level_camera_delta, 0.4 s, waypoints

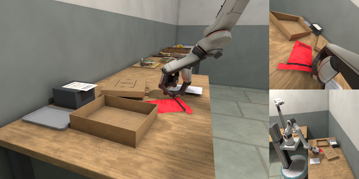R 163 266 685, -6 100 2, -98 -6 17, 0, tips 23 59 155, 27 74 157, 9 62 93, -14 58 83, -30 58 75. Base. Camera 283, 0 33 95, 100 -1 0

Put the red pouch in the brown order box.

R500499500500500500500t505525484i505476482m500502496r499500499l500501498 B500500500
